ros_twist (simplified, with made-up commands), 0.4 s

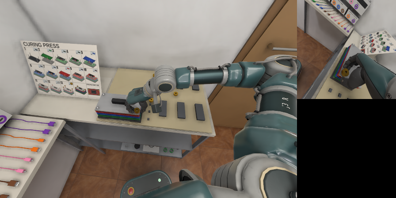R 405 -57 107, 1 0 -100, 40 92 0, 28, tips 15 26 124, 24 69 125, 6 69 126, -10 42 58, -22 41 52. Base. Head -17 53. Camera 123 -26 570, 57 -17 -80, -29 -96 0

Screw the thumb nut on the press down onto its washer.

twist: {linear: {x: 0.004, y: -0.002, z: -0.001}, angular: {x: -0.01, y: 0.00, z: 1.53}}
gripper: {position: 0.030}
thumb: {thumb_x: 0.000, thumb_y: 0.000, thumb_z: 0.000}
index: {index_x: 0.000, index_y: 0.000, index_z: 0.000}
middle: {middle_x: 0.000, middle_y: 0.000, middle_z: 0.000}
ring: {ring_x: 0.000, ring_y: -0.002, ring_z: 0.009}
little: {little_x: 0.000, little_y: -0.001, little_z: 0.007}
cmd_vel: {linear: {x: 0.000, y: 0.000}, angular: {z: 0.000}}
head: {pan: 0.00, tilt: 0.00}
